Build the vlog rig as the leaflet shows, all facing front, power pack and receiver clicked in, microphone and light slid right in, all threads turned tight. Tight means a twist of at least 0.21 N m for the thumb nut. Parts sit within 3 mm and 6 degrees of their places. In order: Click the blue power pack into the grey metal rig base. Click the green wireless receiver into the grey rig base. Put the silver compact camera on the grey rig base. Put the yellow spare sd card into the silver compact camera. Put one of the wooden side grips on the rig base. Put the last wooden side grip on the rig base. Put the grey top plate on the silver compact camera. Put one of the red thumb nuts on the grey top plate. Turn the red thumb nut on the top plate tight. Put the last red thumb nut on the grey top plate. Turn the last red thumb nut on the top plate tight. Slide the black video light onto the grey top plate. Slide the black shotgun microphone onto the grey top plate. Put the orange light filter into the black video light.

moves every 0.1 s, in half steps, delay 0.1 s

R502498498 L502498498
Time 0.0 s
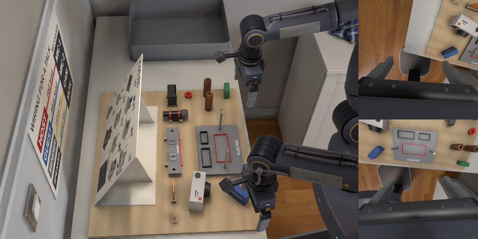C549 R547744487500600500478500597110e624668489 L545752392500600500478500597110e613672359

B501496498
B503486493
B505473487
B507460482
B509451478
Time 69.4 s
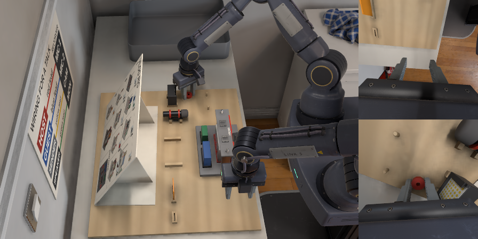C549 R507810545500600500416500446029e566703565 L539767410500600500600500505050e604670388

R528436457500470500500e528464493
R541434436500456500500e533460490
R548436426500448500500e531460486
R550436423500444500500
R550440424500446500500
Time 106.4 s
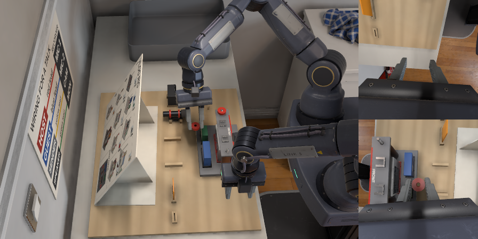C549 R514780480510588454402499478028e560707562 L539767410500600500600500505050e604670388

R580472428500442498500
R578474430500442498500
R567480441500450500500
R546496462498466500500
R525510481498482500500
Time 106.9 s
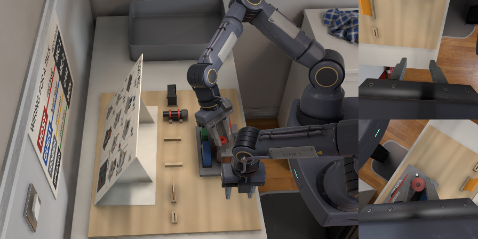C549 R534774461532588466427500432028e552708550 L539767410500600500600500505050e604670388

R510510493
hold
R502500500500500500500
hold
hold
R500508502
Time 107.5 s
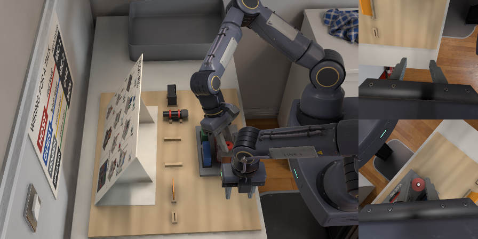C549 R537776459535588468433500426028e550710547 L539767410500600500600500505050e604670388

R500518502
R502522500
R502518500
R500512500
hold
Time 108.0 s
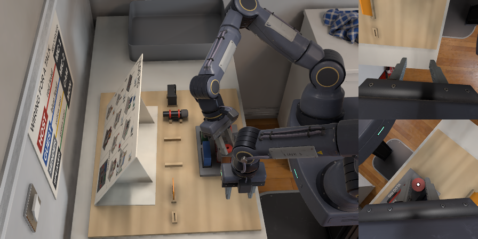C549 R537780459535588468433500426028e549712547 L539767410500600500600500505050e604670388

hold
hold
R502500500
hold
hold
hold
R502498500
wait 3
R502498500500500500513
hold
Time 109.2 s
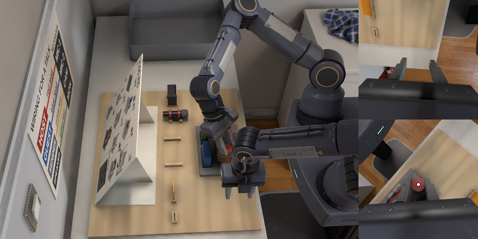C549 R537780459535588468433500426028e549712547 L539767410500600500600500505050e604670388

hold
hold
R502500502502492504500
R500502504511462519500
R498504504520432531500
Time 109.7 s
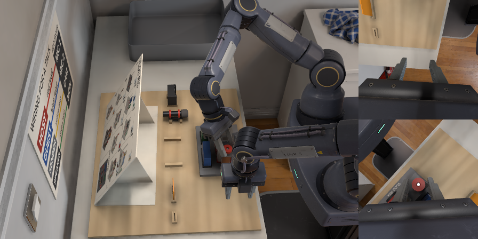C549 R537780459534589471438499422041e548711547 L539767410500600500600500505050e604670388

R498504502520420539500
R498502502512420541500
R498500504506418542500e505482480
R498500502500426540460
R500500500499456524500
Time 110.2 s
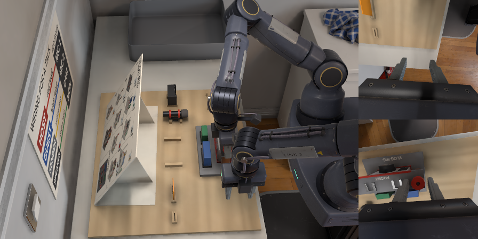C549 R536781460507600500508500400041e547706534 L539767410500600500600500505050e604670388

R502500502500486508500
hold
hold
R502498500
hold
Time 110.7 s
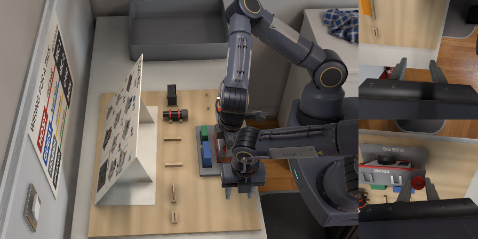C549 R536782460500600500521500402029e548704535 L539767410500600500600500505050e604670388

hold
R502500500
R502502500500508500500
R502502500500550500500
R502502500500594500500e511478491
R502502500500616500500
R502502500500618500500
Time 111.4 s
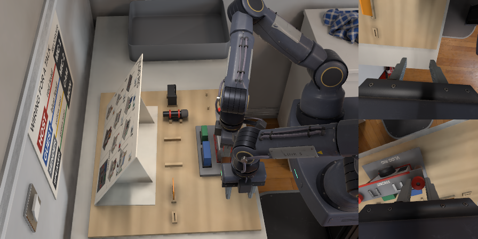C549 R536782460500600500474500403029e550702534 L539767410500600500600500505050e604670388

R502502500500622502500e519472485
R502502498500620502500
R502502498500618500500
R502502498500620502500
R500502498500618502500e519474481
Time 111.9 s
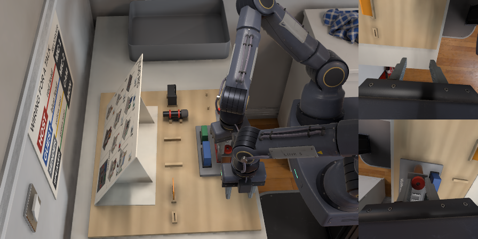C549 R536782460500600500402500482029e555693529 L539767410500600500600500505050e604670388

R500500498500620502500
R500500498500622502500
R500500498500622502500
R500500498500618502500e519480479
R498500498500618502500
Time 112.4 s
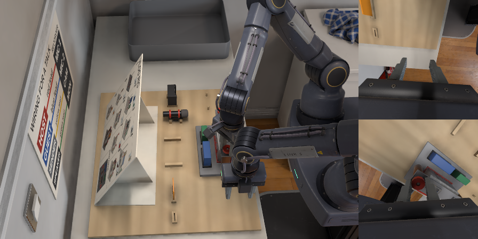C549 R536782460501600500441500581029e561686524 L539767410500600500600500505050e604670388

R498500500502620502500
R498500500502618502500
R498500500502620502500
R498500500502618502500e519484475
R498500500502620502500
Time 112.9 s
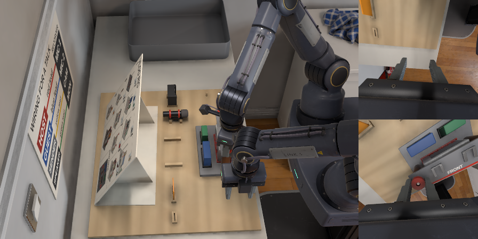C549 R536782460501600500547500588029e567680517 L539767410500600500600500505050e604670388

R498500502502622502500
R500500502502618502500
R500500502502620502500
R500500502500618502500e519490473
R500500502500612502500e526488465
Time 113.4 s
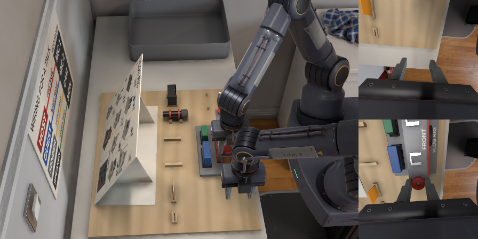C549 R536782459500600500600500495029e574676509 L539767410500600500600500505050e604670388

R500500502502570502500
R502500502502524502500
hold
hold
R502500502500508500510e511498485
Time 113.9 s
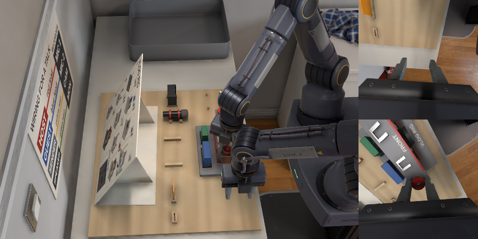C549 R536782459500600500589500454029e577674505 L539767410500600500600500505050e604670388

Re515496479
R502500502500464502500
R502500502500410500500
R500498502500384500500
R500498500500382500500
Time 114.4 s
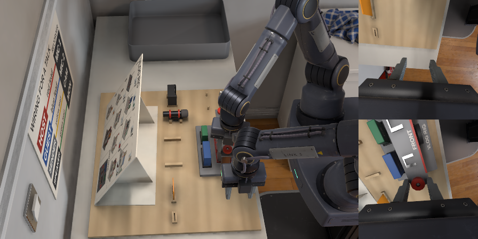C549 R536782460500600500600500493039e578674504 L539767410500600500600500505050e604670388

R502498500500384500500
R502498502500384500500
R502498502500384500500e472516533
R502500500500380498500
R502500500500382498500
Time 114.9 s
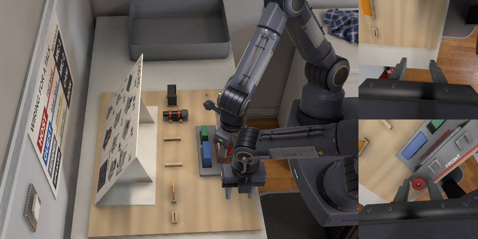C549 R536782460500600501550500586039e571677512 L539767410500600500600500505050e604670388

R502498502500382500500
R502500502500382500500
R502500500500384498500
R502500500500384498500
R502498502500384500500e475524527
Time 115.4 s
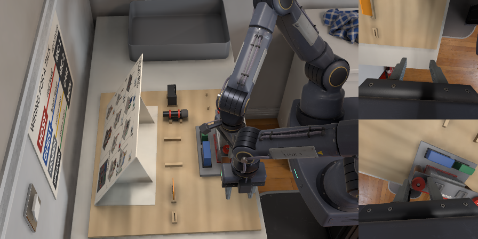C549 R536782459500600500444500583039e565682519 L539767410500600500600500505050e604670388

R502498502500380500500
R502500502500380500500
R502500500500382500500
R502500500500382498500
R500498500500382500500e475530521
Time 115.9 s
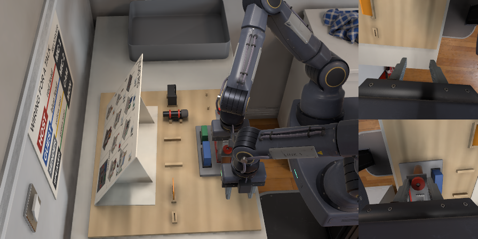C549 R536782460500600500401500485039e559688526 L539767410500600500600500505050e604670388

R502498502500382500500
R502500502500382500500
R502500500500384500500
R502500500500382500500e477536517
R502500500500386500461
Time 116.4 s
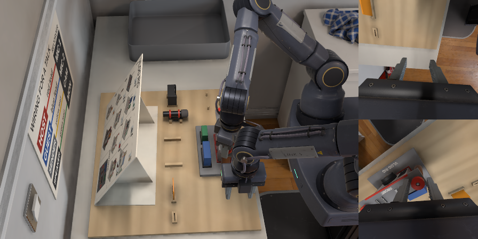C549 R536782460500600500470500404039e553696531 L539767410500600500600500505050e604670388

R502498500500422500500
R502498500500466500500
R502500500500534500500
R502500502500590500500
R502498500500612500500e517474487
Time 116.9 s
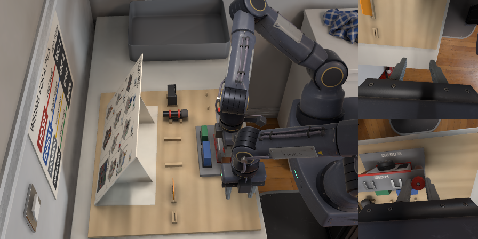C549 R536782460500600500495500400029e551699532 L539767410500600500600500505050e604670388

R502498500500618502500
R502498500500618502500
R502498498500618500500
R502498498500618502500e517476483
R502498498500620502500
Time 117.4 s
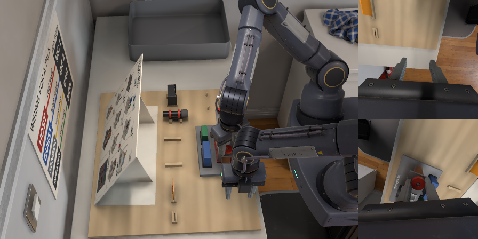C549 R536782460500600500408500460029e557691528 L539767410500600500600500505050e604670388

R500498498500620502500
R500498498500618502500
R500498498500616502500
R500498498500618502500
R500498498500618502500e521480479
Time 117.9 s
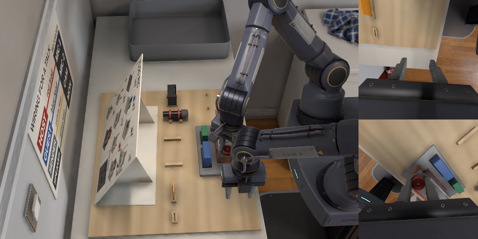C549 R536782460501600500425500566029e562684522 L539767410500600500600500505050e604670388

R498498498500618502500
R498498500502616502500
R498498500502616502500
R498498500502620502500
R498498500502618502500e521486475
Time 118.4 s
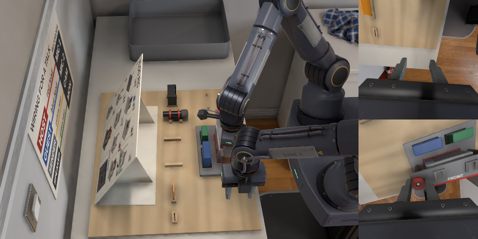C549 R536782460501600500527500596028e568679515 L539767410500600500600500505050e604670388

R498498502502618502500
R498498502502618502500
R500498502502620502500
R500498502502618502500
R500498502500618502500e522490471
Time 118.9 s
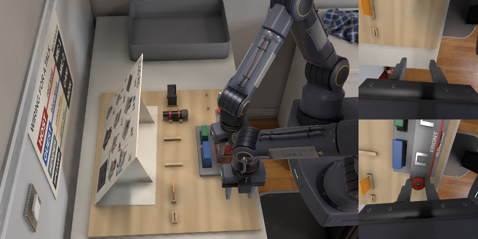C549 R536782459500600500599499516028e575675508 L539767410500600500600500505050e604670388

R500498502500608502500
R500498502500568502500
R502498502502522502500
hold
hold
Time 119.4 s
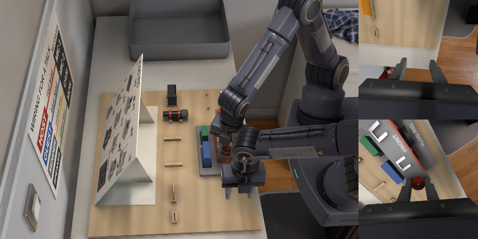C549 R536782459500600500589500454028e579674502 L539767410500600500600500505050e604670388

R502498502500500500500
hold
R502498502500506500511e509498488
R502498502500514500500e515498479
R502498502500488502500
R502498502500434500500
R502498502500396500500
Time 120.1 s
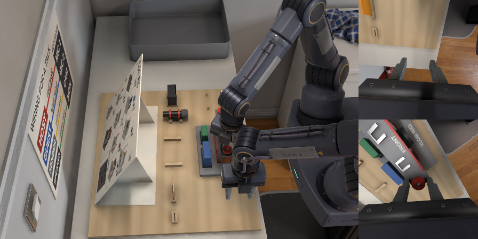C549 R536782459500600500589500455039e581673500 L539767410500600500600500505050e604670388

R500498502500384500500
R502500500500380500500
R502500500500380500500
R502498502500382498500
R502498502500382498500
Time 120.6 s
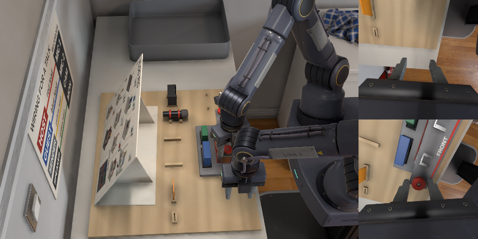C549 R536782459500600500583500556039e575675507 L539767410500600500600500505050e604670388

R502500500500384500500
R502500502500382500500
R502498502500382498500
R502498500500382498500e472520531
R502500500500382500500
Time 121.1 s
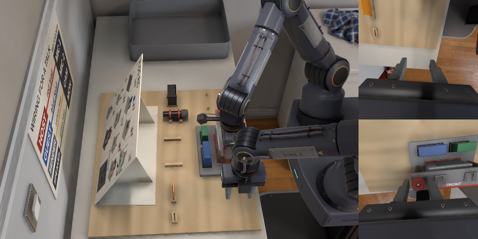C549 R536782460500600500485500599039e569679515 L539767410500600500600500505050e604670388

R502500502500382500500
R502498502500384500500
R502498500500382500500
R502500500500384498500
R502500500500382498500e471528525
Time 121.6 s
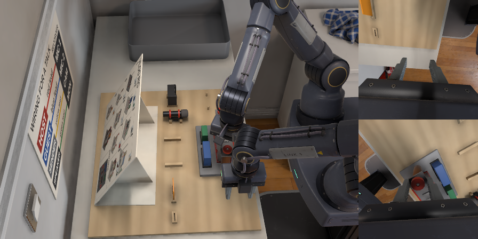C549 R536782460500600500404500529039e563684522 L539767410500600500600500505050e604670388

R502500502500380500500
R502500502500380500500
R502498500500380500500
R502498500500384500500
R502500500500384500500e477534521
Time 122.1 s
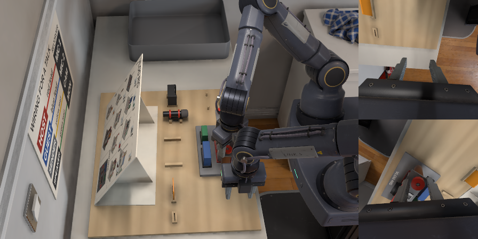C549 R536782460500600501433500426039e556691528 L539767410500600500600500505050e604670388

R502500500500384500500
R500498502500404500461
R502498502500440500500
R502500500500502500500
R502500500500566500500
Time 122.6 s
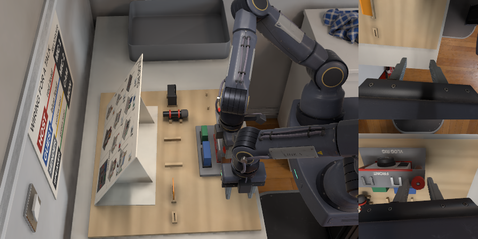C549 R536782460500600500517500401035e552698532 L539767410500600500600500505050e604670388

R502500500500606500500
R502500500500618500500e517474485
R502500500500618502500
R502500500500618502500
R502500500500616502500
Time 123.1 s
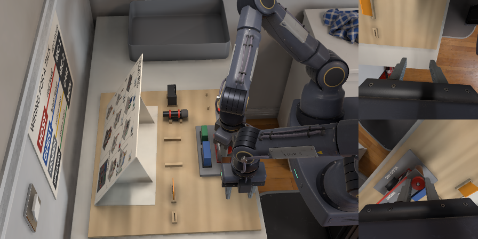C549 R536782460500600501433501425028e556691528 L539767410500600500600500505050e604670388

R502500498500618502500e519478481
R500500498500618502500
R500500498498620502500
R500500498498618502500
R500500500500618502500
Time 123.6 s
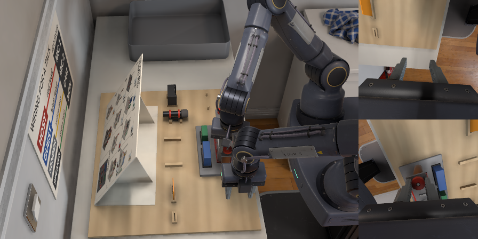C549 R536782460500600501404500528028e562685522 L539767410500600500600500505050e604670388

R500500500500618502500
R500500500500618502500
R500500500500620502500e519486477
R500500500500620502500
R500500500502620502500
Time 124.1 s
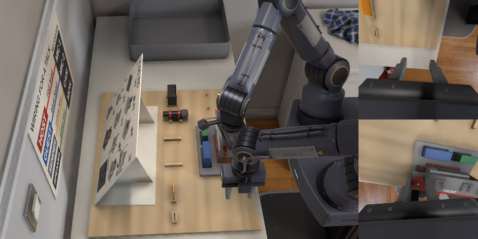C549 R536782460501600500482500598028e568679516 L539767410500600500600500505050e604670388

R500500500502616502500
R500500500500618502500
R500500500500618502500
R500500500502618502500
R500500502502620502500e520492471
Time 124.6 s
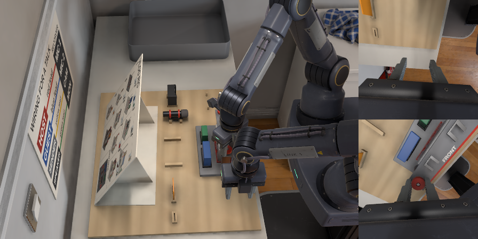C549 R536782460500600500581500559028e575675508 L539767410500600500600500505050e604670388

R500500502500618502500
R500500502500618502500
R500500502500590502500
R500500502500546502500
hold
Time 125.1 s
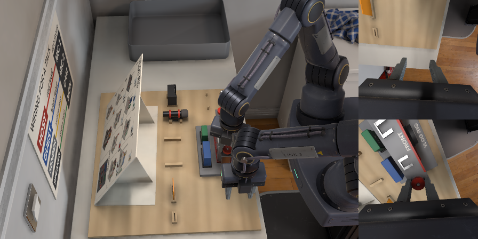C549 R536782460500600500591500458028e581673500 L539767410500600500600500505050e604670388

hold
R502500502500508502511e507498488
Re511498483
R502500502500462500500
R502500502500410500500
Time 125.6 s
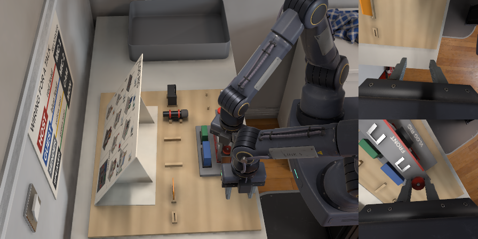C549 R536782460500600500587500450028e582673498 L539767410500600500600500505050e604670388

R502500502500388500500
R502498500500382500500
R502498500500382500500
R502498500500382500500
R502498502500382500500
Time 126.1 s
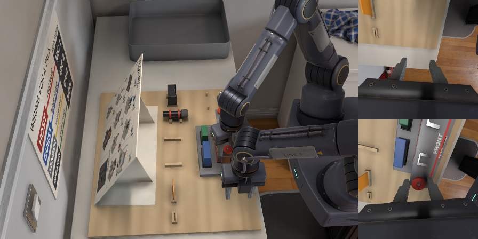C549 R536782459500600501589500546039e577675505 L539767410500600500600500505050e604670388

R502498502500382500500
R502500502500382498500
R502500500500384498500
R500498500498380500500e472520533
R502498502498380500500
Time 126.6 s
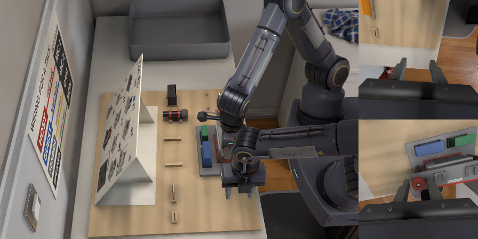C549 R536782460500600501497499600039e571678512 L539767410500600500600500505050e604670388

R502500502500382500500
R502500500502382500500
R502500500500382498500
R502498502500382498500
R502498502500382500500
